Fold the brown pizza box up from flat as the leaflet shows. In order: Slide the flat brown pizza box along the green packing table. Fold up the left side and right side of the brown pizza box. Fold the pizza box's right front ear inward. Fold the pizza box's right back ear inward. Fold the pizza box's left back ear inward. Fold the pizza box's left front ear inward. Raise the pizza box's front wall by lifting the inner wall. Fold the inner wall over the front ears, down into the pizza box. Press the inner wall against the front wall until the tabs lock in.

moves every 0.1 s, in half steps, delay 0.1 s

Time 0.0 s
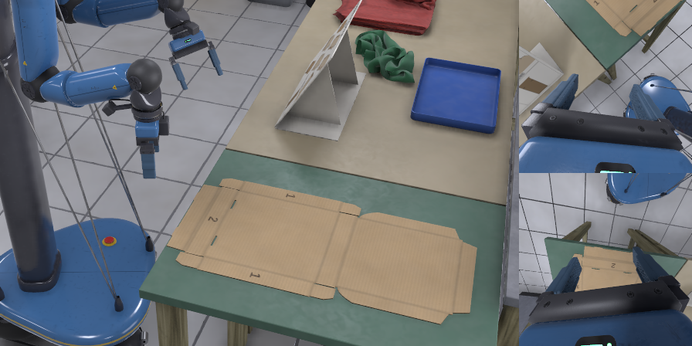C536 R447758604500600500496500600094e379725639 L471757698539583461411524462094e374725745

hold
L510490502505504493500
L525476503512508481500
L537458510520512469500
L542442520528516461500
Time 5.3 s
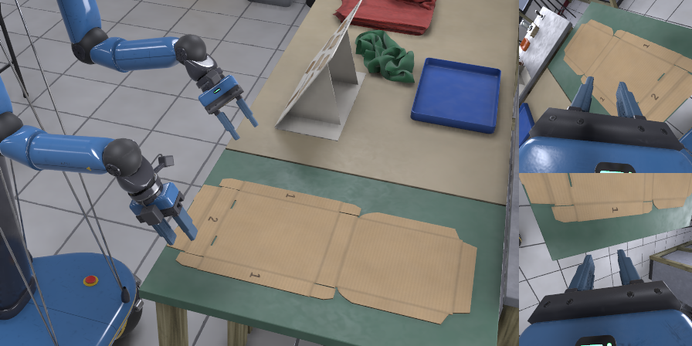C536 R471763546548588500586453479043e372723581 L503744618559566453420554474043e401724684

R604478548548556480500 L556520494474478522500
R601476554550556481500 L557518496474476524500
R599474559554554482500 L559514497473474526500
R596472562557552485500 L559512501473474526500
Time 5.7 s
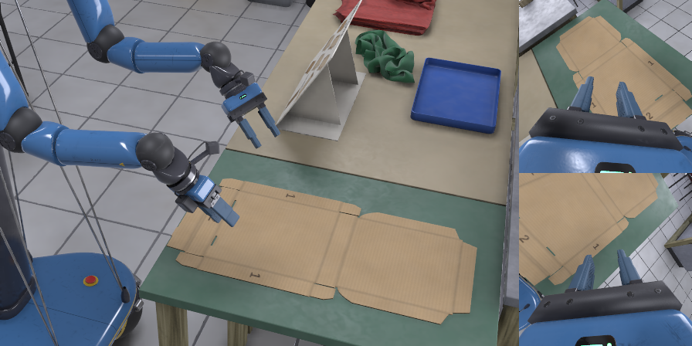C536 R497758558563577507556462426043e383720580 L517749616555566449419528449043e411720681

R589470564559550486500 L558510505474474524500
R572472558551540490500 L548506508478478519500
R553476546540530492500 L536504505484482515500
R529486526524518494500 L520500503490490509500
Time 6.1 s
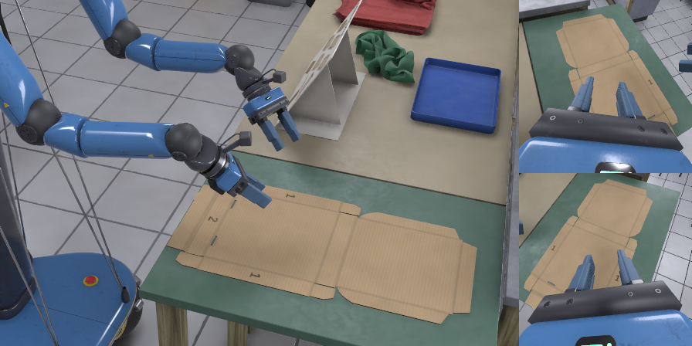C536 R513753570571569513527490404043e393715581 L528751617553566447426506433043e422715678

hold
R498498499
hold
hold
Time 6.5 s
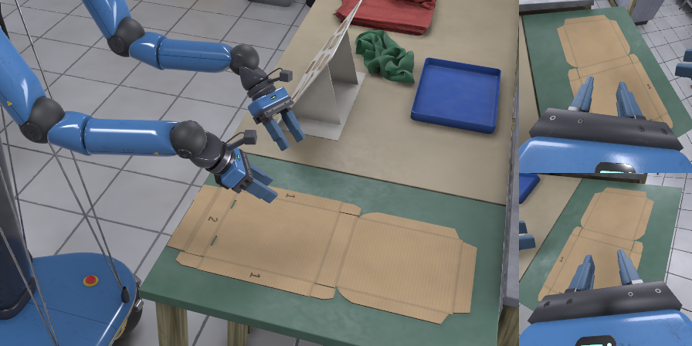C536 R517751573574565514519500402043e395714582 L531751617553566446429500430043e425714678

hold
R500502500 L500504500
R500512500e500512500 L500512500e500512500
R500524500e502526501 L497524501e500528500
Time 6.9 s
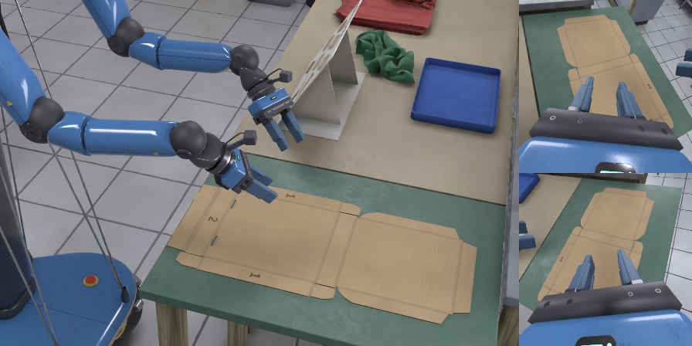C536 R517751573574565514519500402043e395714582 L531752617553565446429500430043e425714678

R500536500e500538500 L497536501e498538499
R500546500e500540500 L500546500e500540500
R500550500e500540500 L502550501e500540500
R500544500e500540500 L500544500e500540500
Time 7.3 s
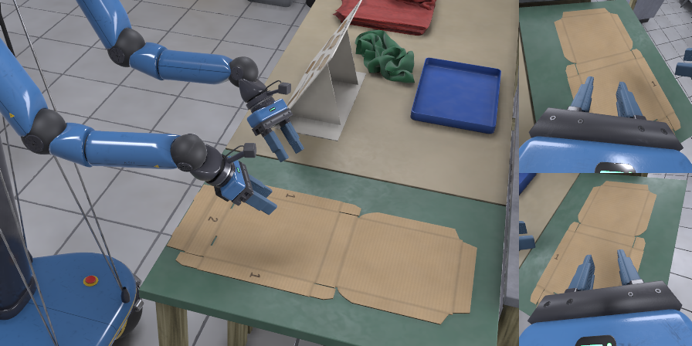C536 R517759573574565515519500402043e395722582 L530759617553566446429500430043e425721678

R500538500e500540500 L500538500e500540500
R497538501e500540500 L498538499e500540500
R497538501e500540500 L500538500e500540500
R500538500e500540500 L500540500e500540500
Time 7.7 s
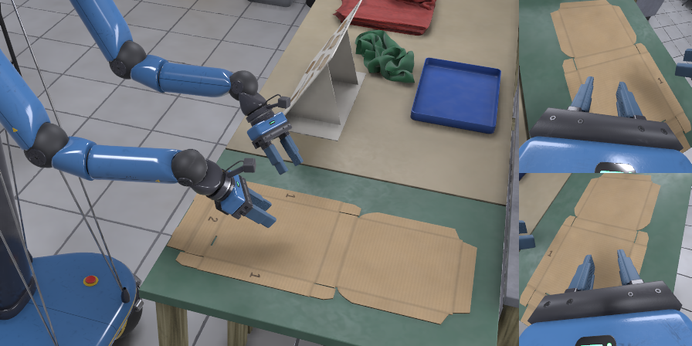C536 R517769573574565515519500402043e395730582 L530769617553565446429500430043e425730678

R500538500e503540499 L500540500e500540500
R500538500e502540501 L500538500e500540500
R500538500e500540500 L500538500e500540500
R500540500e502540501 L500540500e500540500
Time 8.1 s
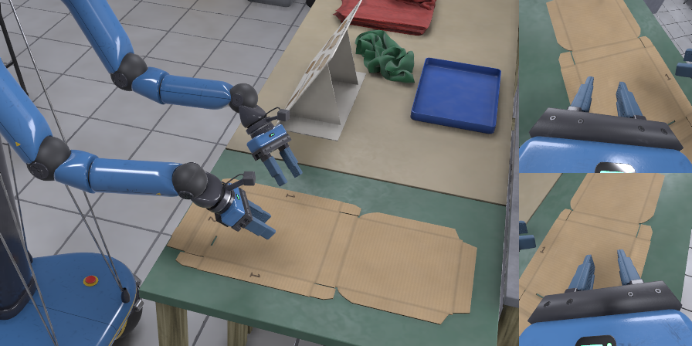C536 R517777573574565515519500402043e395739582 L530778617553566446429500430043e425739678

R500538500e500540500 L499538502e500540500
R500536500e500540500 L499534502e498540499
R500528500e500540500 L498528499e500540500
R498516499e500528500 L498516499e500528500
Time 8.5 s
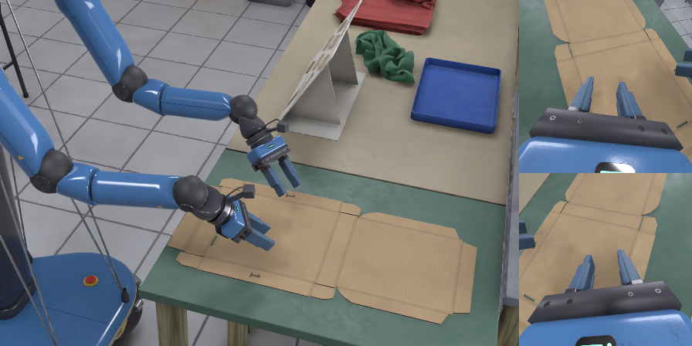C536 R517786573574565514519500402043e395748582 L530786617553565446429500430043e425748678

hold
hold
hold
hold
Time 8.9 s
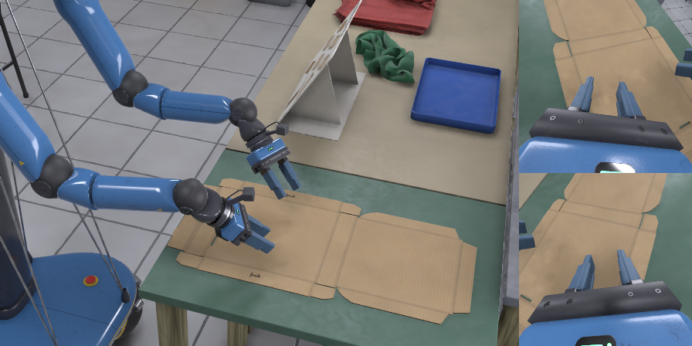C536 R517788573574565514519500402043e395752582 L530788617553566446429500430043e425751678

hold
R506522500496496516500 L506524496511502511500
R513544499495494530500 L511544494522506521500
R514548497495494530500 L512548492522506521500
R509546499494494526500 L509546493519504518500
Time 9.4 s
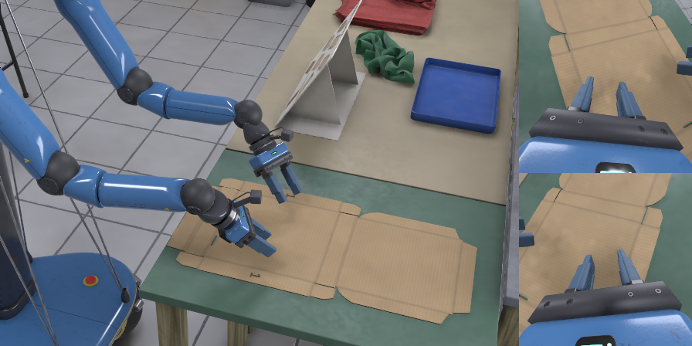C536 R518793573566573515522500402043e401748581 L531793617547573451427500431043e430748675

R504536501496496516500 L503536497513502511500
R497524501497498507500 L497524501507502505500
R491514501499500504500 L492516503
R489512502 L488512504
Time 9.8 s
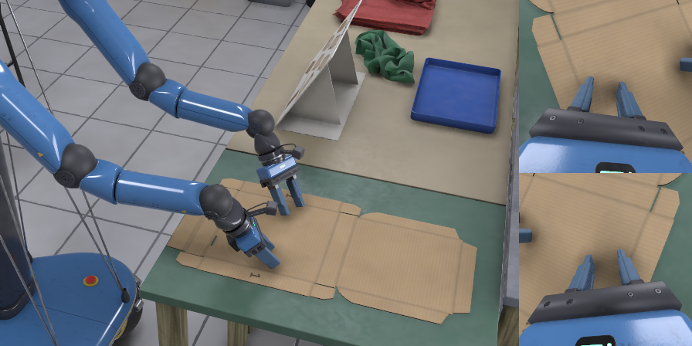C536 R519800573556582514524500403043e408742580 L533801616539582457426500433043e437742672

R478512507 L477512509
R464512510 L463512512
R449512517 L447512516
R437512519 L436512521
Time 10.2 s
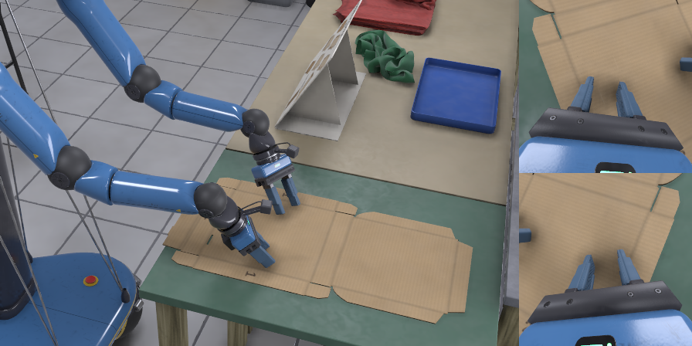C536 R516801574556582514524500403043e404746581 L530801617539581457426500433043e432746673

R429512522 L429512522
R427512523 L427512523
R428512522 L428512522
R429512522 L428512522
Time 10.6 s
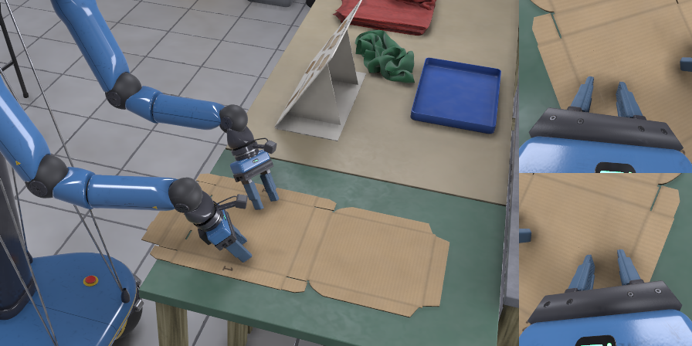C536 R503801578556582514524500403043e390754584 L516801621539581457426500433043e418754679

R427512523 L428512522
R425512523 L425512523
R427510523 L425512523
R429510524 L428512522
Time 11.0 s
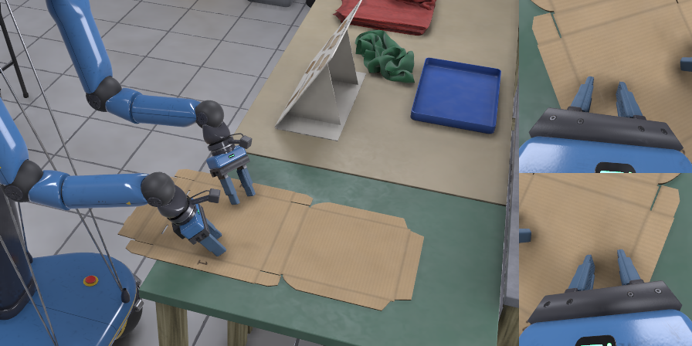C536 R486801583556581514524500403043e374760587 L499801626539581457426500433043e404760685

R436510521 L435512520
R446510518 L445512515
R458510514 L457510511
R470510512 L467510509
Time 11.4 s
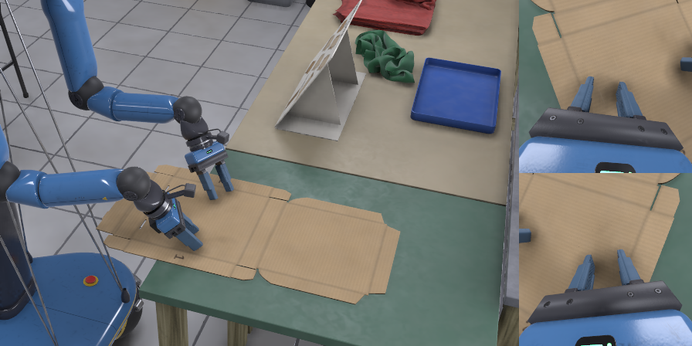C536 R473801587556582514524500403043e361762590 L486801630540581457426500433043e392762690

R483510506 L481510505
R492510503
hold
hold
R495494496 L498496506
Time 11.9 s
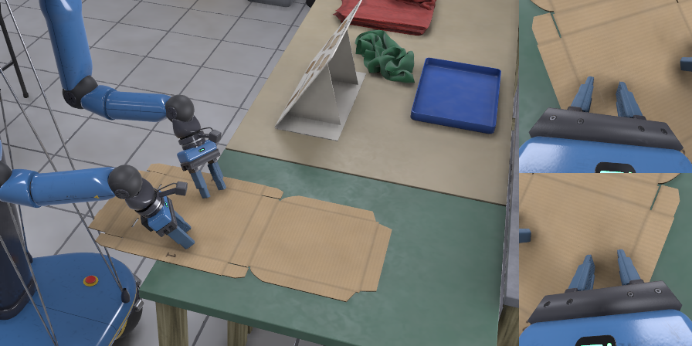C536 R469801588556582514524500403043e357763590 L482801631539581457426500433043e388763692

R492482488 L501482515501500503500
R490478477502506494500 L505480526494494498500
R484488468505512487500 L504488534488488493500
R478494462510518480500 L503494544481482488500
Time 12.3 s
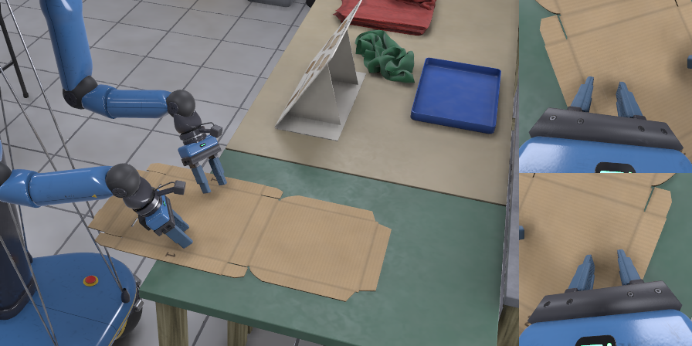C536 R468798586556582514524500403043e356763590 L483798633539581457426500432043e387763693

R473496460513522477500 L501494548477478487500
R470496461515524478500 L497496548476476491500
R468496466517524479500 L492498544474476494500
R464498478521522484500 L483498539475478499500
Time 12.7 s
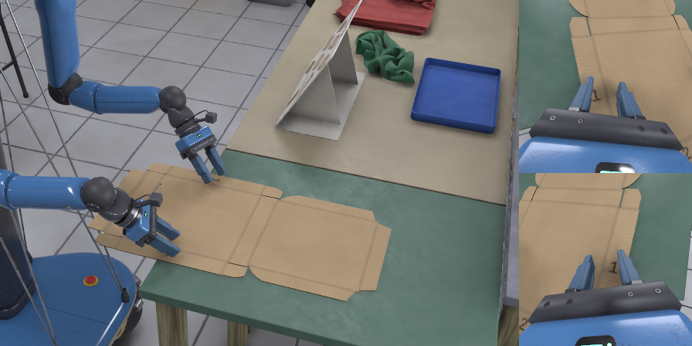C536 R462797577570570511508507401043e344763593 L483797644553570452438493422043e376763697

R455502489525518490500 L470500534474482505500
R447504499528514494500 L456506530472488511500
R442508506532510495500 L450508530469490514500
R454510508534508496500 L458510520468492516500
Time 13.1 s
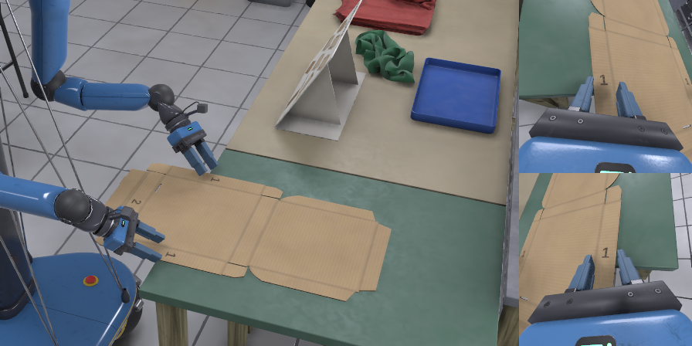C536 R452797574578562513495526404043e334761599 L476797652557562446450474417043e364761698

R471510508536508496500 L470510510470492516500
R486514508536508496500 L485514501469492518500
R496518509536508496500 L492518493468492518500
R500518511534506496500 L495518490471494515500
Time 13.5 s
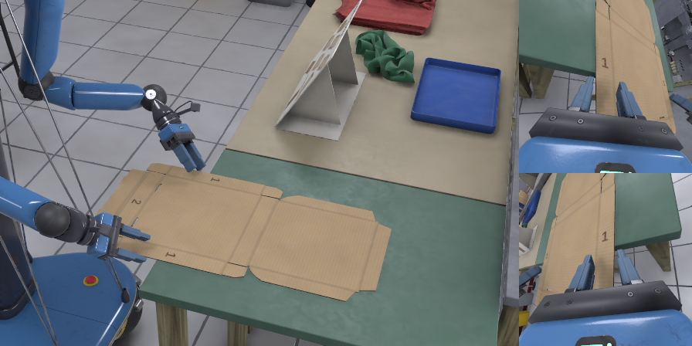C536 R445799575581554523491551414043e331759605 L469800655554554436460449424043e358759695

R501516513529506498500 L494516489476496512500
R504512519518504498500 L491512484486498510500
R505508521 L491510479
R504506519497498501500 L494506483503500499500
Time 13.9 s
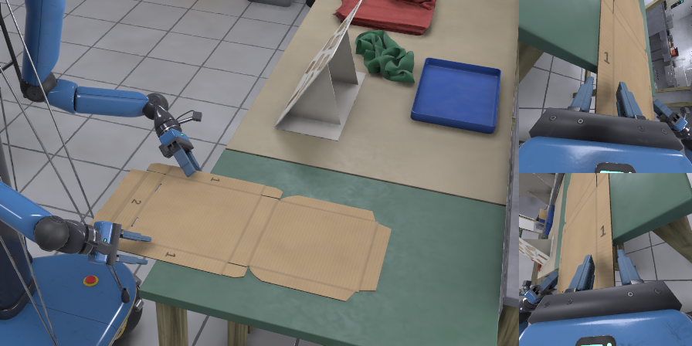C536 R445803578583547530488567427043e332760605 L468803652552547429469433433043e359760694

R504502512491498501500 L496502488508500497500
R502498505480496503500 L498496495518504492500
R499494502470494506500 L498494499528506487500
R497492501466492506497 L498494499532508484500
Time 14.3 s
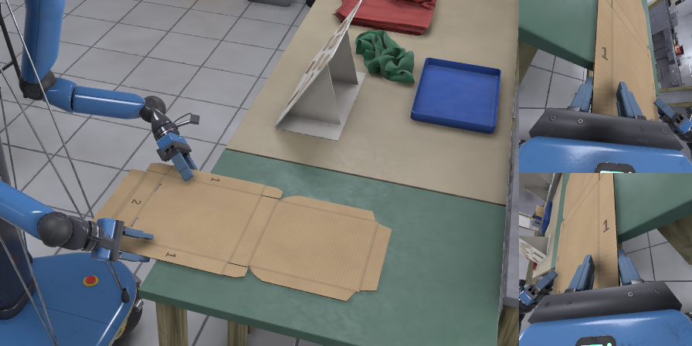C536 R446803581582550528489562422044e330759604 L467804649553550431466438429044e358759696

R499490502466492506500 L496492499532510484500
R499490502466488506500 L496490499532512484500
R499490504466484504500 L497488497530516484500
R498490506466482504500 L498490495529518485500
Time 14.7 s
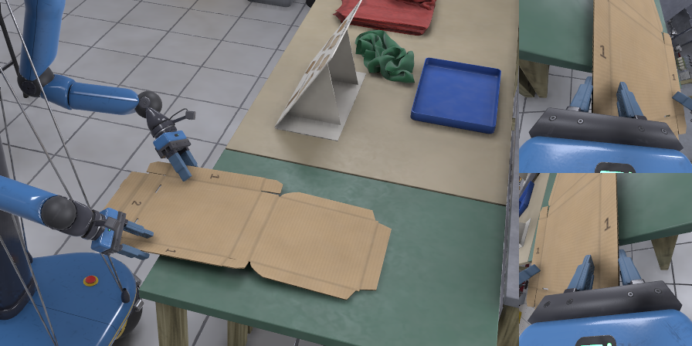C536 R445802581578560519491541409042e327759602 L466802650555559441456460419044e356759699

R499490508466482504500 L496490494529518485500
R500488511469480503500 L495488492529520485500
R501484513473476504500 L492486488526522488500
R504482519474478507500 L492482482523520490500
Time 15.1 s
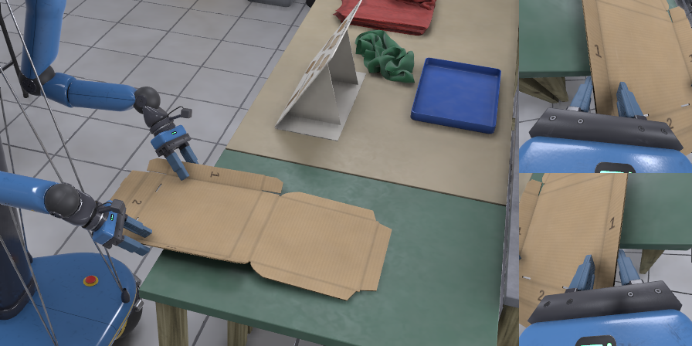C536 R445799582574565514502518402043e326759600 L466800649554566447443483420045e357759701

R509482523476484506500 L494480476523518491500
R523484524483488506500 L506484468519514496500
R539488521491490507500 L519488460513510501500
R557494513494488510500 L540494457511512504500
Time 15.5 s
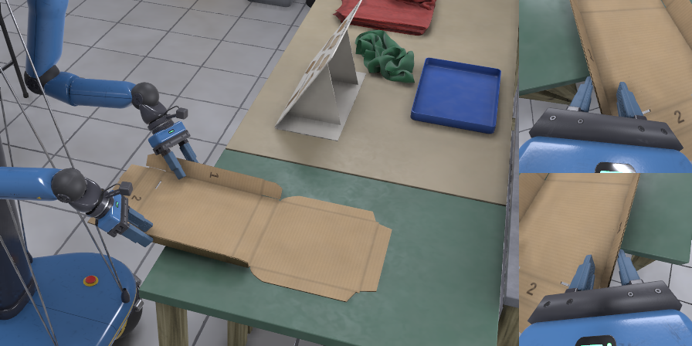C536 R447796585570571510513501401042e328760596 L466796646552571453434499425044e361760703

R570500503494484515500 L554498459512514509500
R566502502493482519500 L554502461515516512500
R553504507492482521500 L540506462518518513500
R531510518492482521500 L515510465520520514500
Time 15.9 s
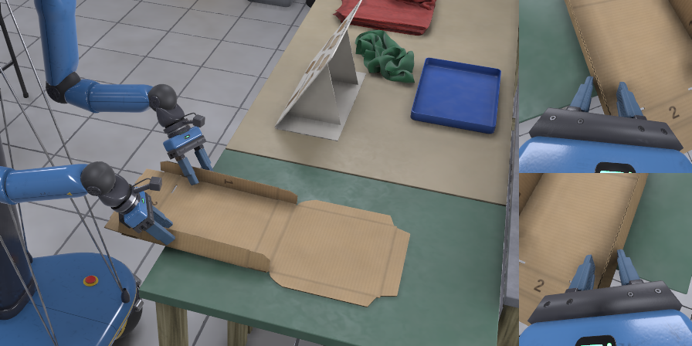C536 R460796585561579511521498402042e346763592 L476796638545578456428502430044e378763697

R515514527493482519500 L496514471517518511500
R503512520495488513500 L490510481510512506500
hold
hold
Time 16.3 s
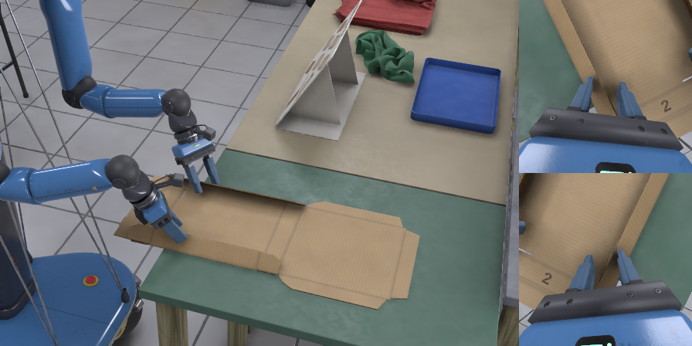C536 R464797588549586511531495405042e357763590 L477798633535586463421505438044e388763692

hold
R498496493508502490500 L503492508498496499500
R495488474514508480500 L509484521500488496540
R490492458514512473500 L514488537500484494540
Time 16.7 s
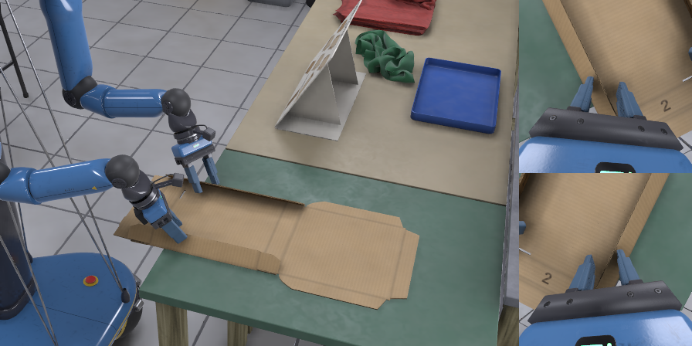C536 R464797588552585512530496405041e355763591 L478797634536586463422505437043e388763692

R490494453513514473500 L518498541500484494540
R500470468510512480500 L526502521502488494537
R506444483504508489500 L536502495503492497500
R487450482501502496503 L545504477503494499500
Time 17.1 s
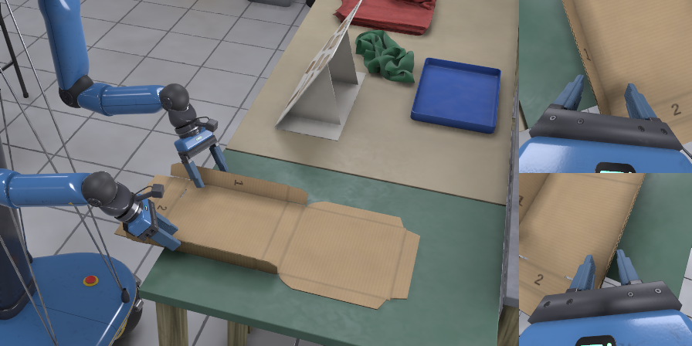C536 R462793580567572514521500402041e347763592 L482796640543584468430509429082e386763693

R455470477500498500460 L547506473
R424488475501496498500 L531508480501498498500
R406502481 L514512492
R405514490501498498500 L504516500
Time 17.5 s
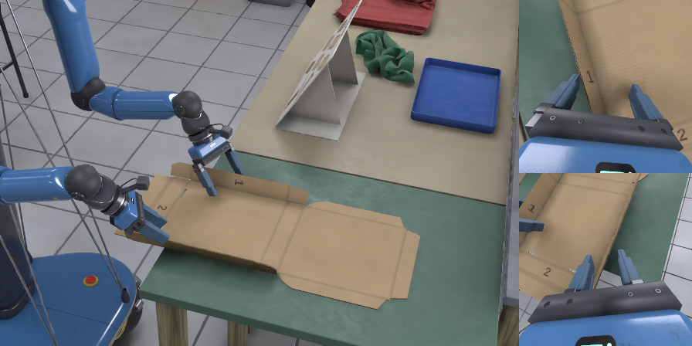C536 R454786575569571515521500402044e341762596 L491798635545585471432511427090e394762689

R417526498501498498500 L502516501500500500500
R452548507 L502512501
R484562515 L502512501
R496544528
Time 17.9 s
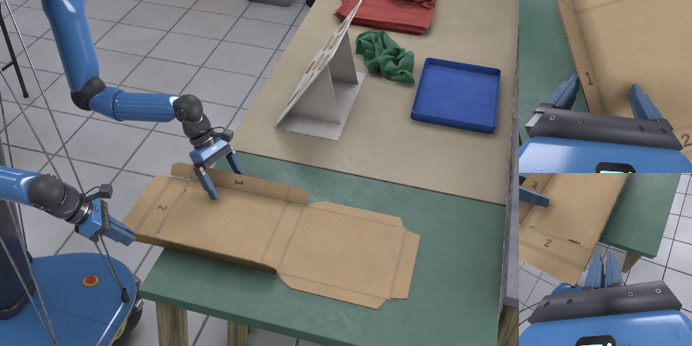C536 R437791574570570516522501403002e328758605 L491800635545584470432510427090e395762688

R498516540
R505498549
R516490549
R531488542
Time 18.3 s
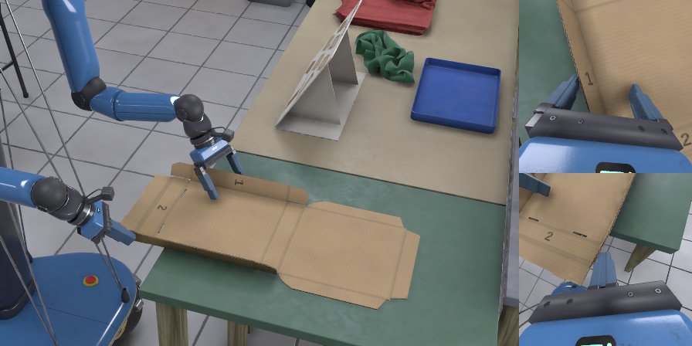C536 R436797581570570516522501403000e322757604 L491800635544584470432510427090e395762688

R543490534
R550494519
R554500504
R554506488
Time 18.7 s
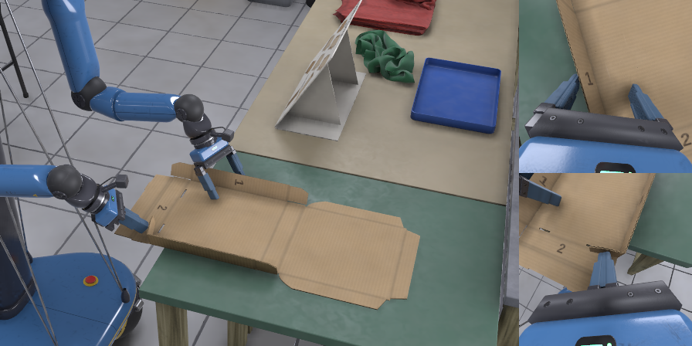C536 R444795590570570516522500402000e326759597 L491800635545584470432510427090e395762688

R546510479
R528508483
hold
hold
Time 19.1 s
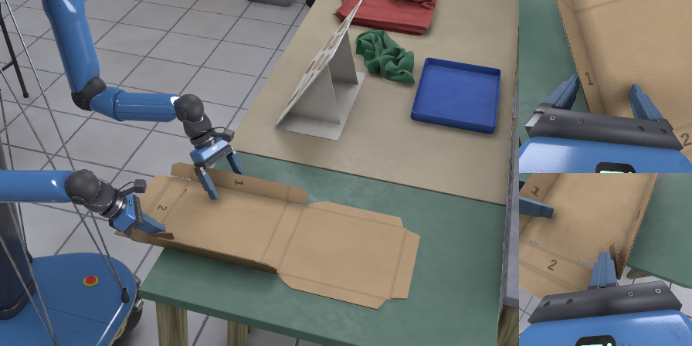C536 R453796587570570517522501403000e335761595 L491800635544584470432510427090e395762688

hold
hold
R495478509
R492452516
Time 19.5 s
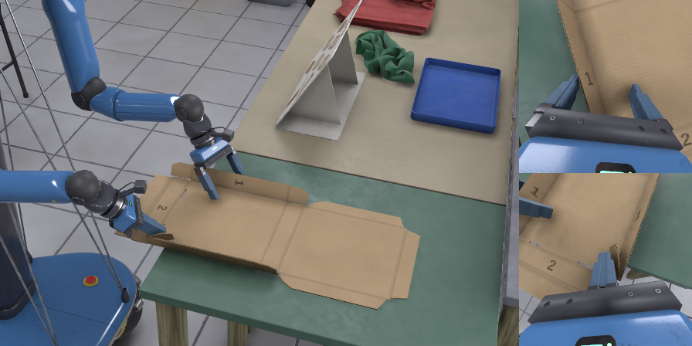C536 R454796587570570516522501403000e335761595 L491800635544584470432510427090e395762688

R518436513497498501500
R551436502499498504540
R565460486500500506540
R568488474500502506540
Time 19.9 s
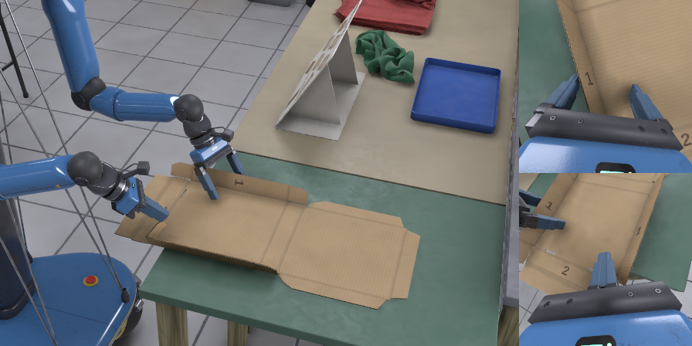C536 R455785589569570516523500403000e341762593 L491800635545584470432510427090e395762688

R568502462499502508540
R572504452498502512540
R577504444497502514540
R579504438496502516540
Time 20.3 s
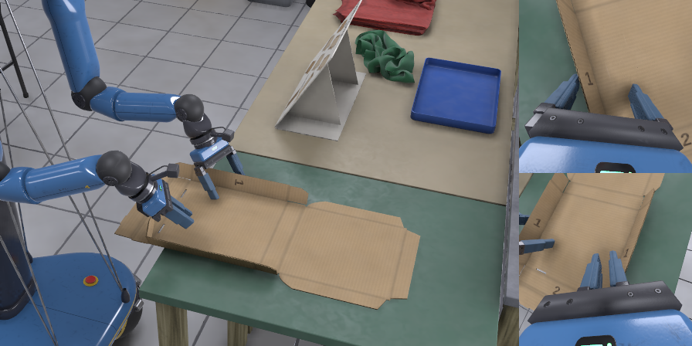C536 R472783582564575515522501402025e360762589 L491800635545584470432510427090e395762688

R580506432496502516527
R578506429496504516500
R578506429496504516500
R577508429496504516500
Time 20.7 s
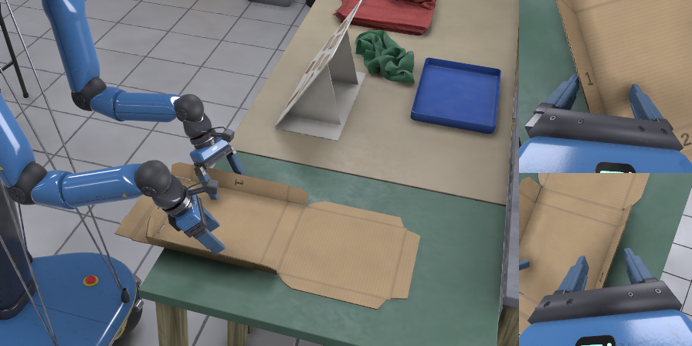C536 R487784569556582512521501402066e383757582 L492800635544584470432510427090e395762688

R571510431496504516500
R567510436496504516500
R561510442497502514500
R554510448496502511500
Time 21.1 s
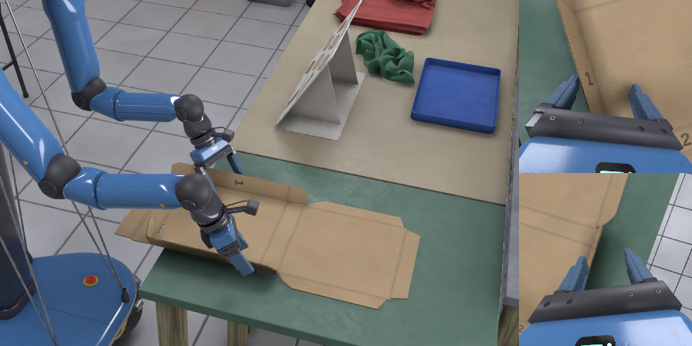C536 R506786552545589509517501402066e405744573 L492800635544584470432510427090e395762688

R545510460497502507500
R535514471498502506500
R524532483
R519546496
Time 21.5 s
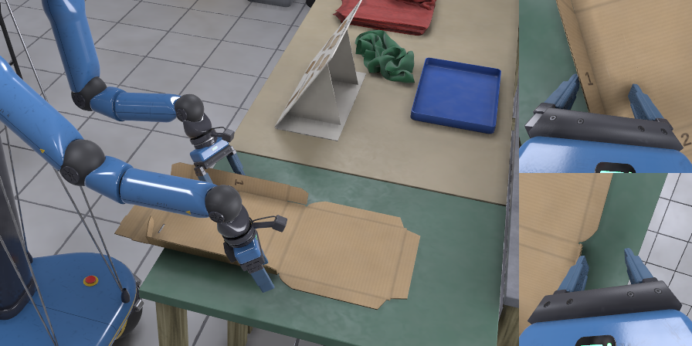C536 R515788543538592507516500401066e418729567 L492800635544584470432510427090e395762688

R521542512
R529524526
R529510543
R524504556
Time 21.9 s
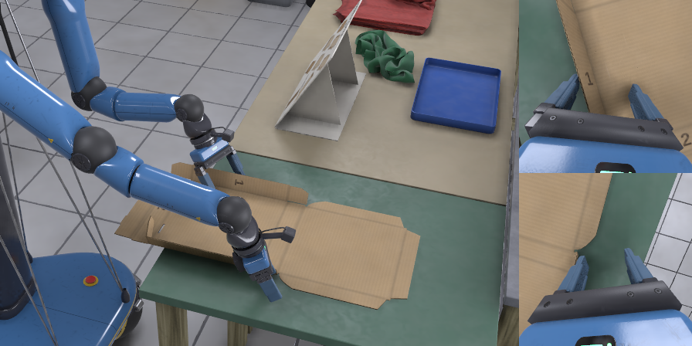C536 R520796545538592506516500401066e425720566 L492800635544584470432510427090e395762688

R509506561
R493504557
R472504545
R454504532
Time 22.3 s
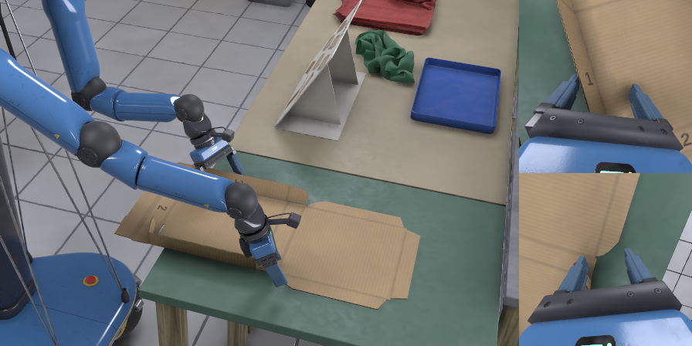C536 R522796558538592506516500401066e424724573 L492800635544584470432510427090e395762688

R447504520500504500500
R448504512500508500460
R463504507501508503460
R481502504501504503460
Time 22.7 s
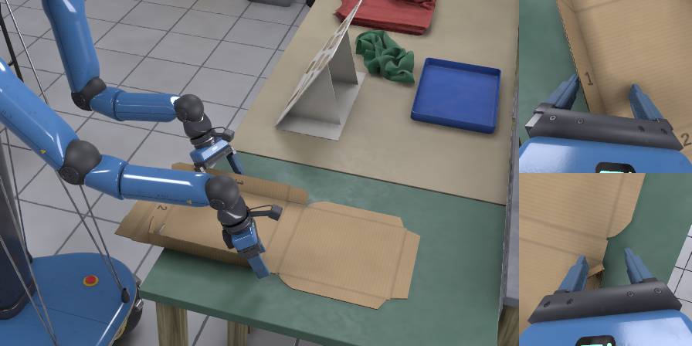C536 R512796563539592505513500401066e411740577 L492800635544584470432510427090e395762688

R498500506500502500460
R503502510500500500465
R502502511
R502504511
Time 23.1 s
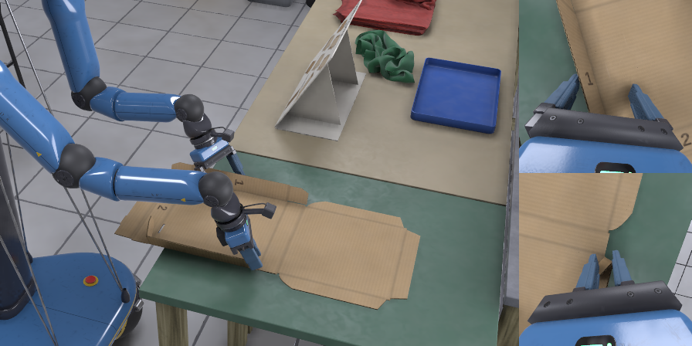C536 R510796564539592504511500401027e409742578 L492800635544584470432510427090e395762688

hold
hold
hold
R498506506501500503496
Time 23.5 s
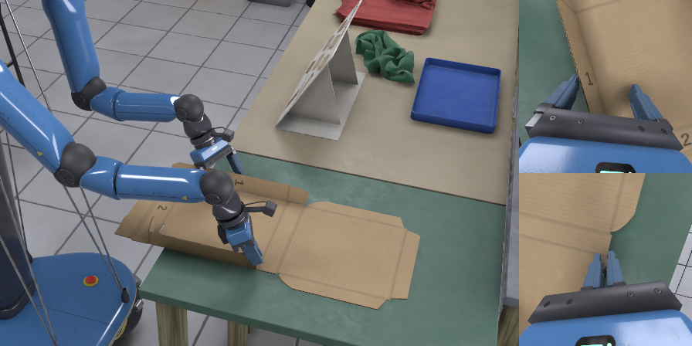C536 R510795565539592504510500401012e409741579 L492800635544584470432510427090e395762688

hold
hold
hold
R497508503501496503540
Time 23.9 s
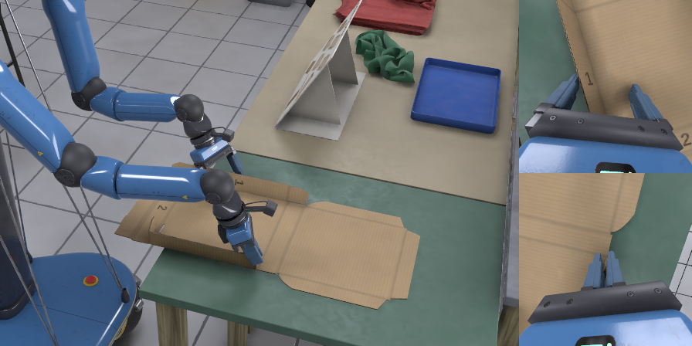C536 R511795565539592503509500400011e409741579 L492800635544584470432510427090e395762688

R497508503501496503540
R497508503501498503540
R499506504500498500540
R499502502500498500536
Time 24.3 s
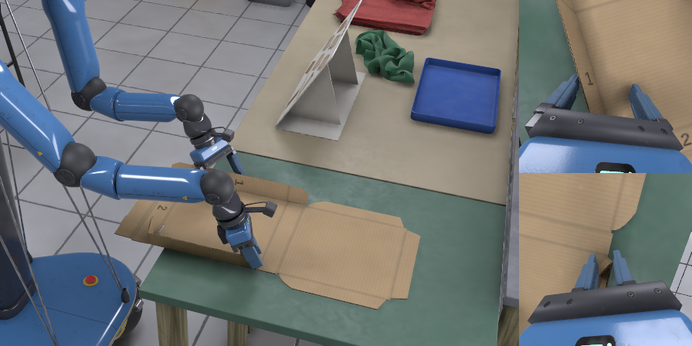C536 R510796565538592504510500400037e409741579 L492800635544584470432510427090e395762688

R500500500
hold
hold
hold
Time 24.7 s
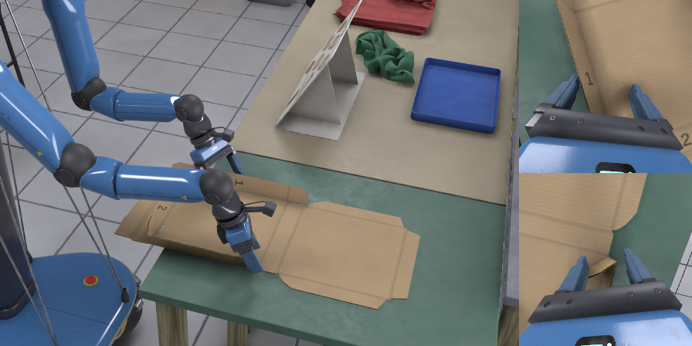C536 R510796565539592504511500401066e409742579 L492800635544584470432510427090e395762688

hold
R501498498 L502508501
R496474499501498498500 L504496500
R489448500502496494524 L511478500
